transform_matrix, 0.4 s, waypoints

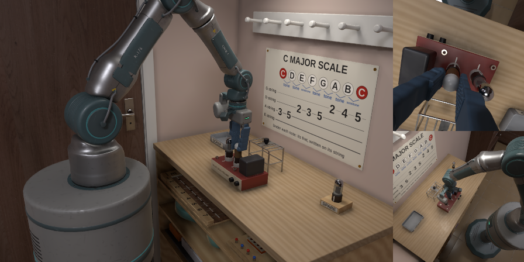R 554 7 982, 0 0 -100, 11 99 0, 25. Base. Camera -268 -921 1483, 54 77 -34, 82 -57 -1
matrix: -0.993 0.114 0.003 0.554 0.114 0.993 -0.001 0.007 -0.003 0.000 -1.000 0.982; gripper: 0.025
base: 0.000 0.000 0.000

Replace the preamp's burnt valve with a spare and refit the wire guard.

matrix: -0.997 0.079 0.021 0.558 0.079 0.997 -0.003 0.013 -0.021 -0.001 -1.000 1.071; gripper: 0.000
